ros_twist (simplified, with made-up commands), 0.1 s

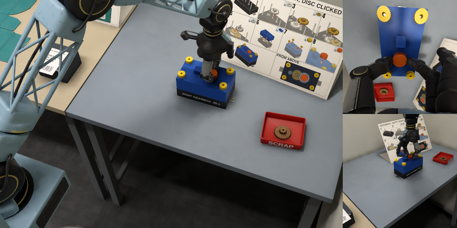R 714 -333 118, 0 0 -100, 100 0 0, 29, tips 0 -28 175, 30 95 177, 0 25 177, -30 95 177. Base. Camera -259 -683 1291, 52 28 -80, 39 -92 -6

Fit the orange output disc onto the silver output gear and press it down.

twist: {linear: {x: 0.000, y: 0.000, z: 0.000}, angular: {x: 0.00, y: 0.00, z: 0.00}}
gripper: {position: 0.014}
thumb: {thumb_x: 0.000, thumb_y: -0.033, thumb_z: 0.014}
index: {index_x: 0.000, index_y: 0.000, index_z: 0.000}
middle: {middle_x: 0.000, middle_y: 0.060, middle_z: 0.033}
ring: {ring_x: 0.000, ring_y: 0.000, ring_z: 0.000}
cmd_vel: {linear: {x: 0.000, y: 0.000}, angular: {z: 0.00}}
